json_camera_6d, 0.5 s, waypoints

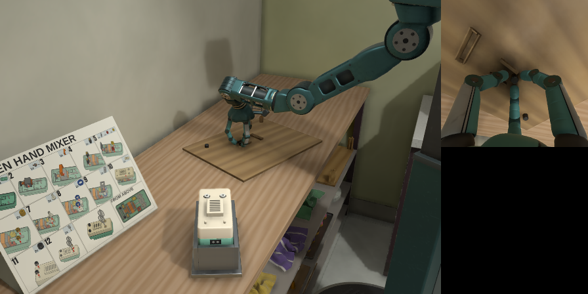R 77 -22 1553, 1 89 45, -60 36 -71, 26, tips 0 -22 152, 18 10 152, -18 11 152. Base. Camera 702, -1 -89 -45
{"arm": {"position": [0.077, -0.022, 1.553], "rotation": [0.799, 0.261, -0.542, -0.602, 0.363, -0.712], "gripper": 0.026, "thumb": [0.000, -0.022, 0.152], "index": [0.018, 0.010, 0.152], "middle": [-0.018, 0.011, 0.152]}, "base": [0.000, 0.000, 0.000]}

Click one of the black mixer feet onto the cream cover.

{"arm": {"position": [0.078, -0.022, 1.553], "rotation": [0.799, 0.261, -0.542, -0.602, 0.363, -0.712], "gripper": 0.000, "thumb": [0.000, -0.014, 0.152], "index": [0.011, 0.006, 0.153], "middle": [-0.010, 0.006, 0.153]}, "base": [0.000, 0.000, -0.001]}
